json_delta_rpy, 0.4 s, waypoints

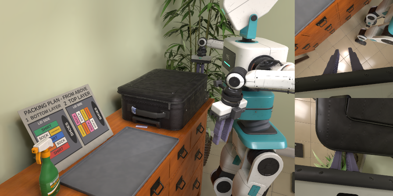R 159 -596 146, 2 4 -100, 89 -45 0, 13. L 248 350 189, 7 -20 -98, -85 -53 5, 32. Base. Camera 513 1252 687, 1 -94 -35, -100 -1 0

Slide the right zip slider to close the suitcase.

{"right": {"position": {"x": -17.1, "y": 8.4, "z": 0.0}, "rotation": {"roll": 0.1, "pitch": 0.2, "yaw": 0.0}, "grip": 0.00}, "left": {"position": {"x": -0.8, "y": 0.9, "z": -0.2}, "rotation": {"roll": -0.2, "pitch": -0.5, "yaw": -0.3}}}
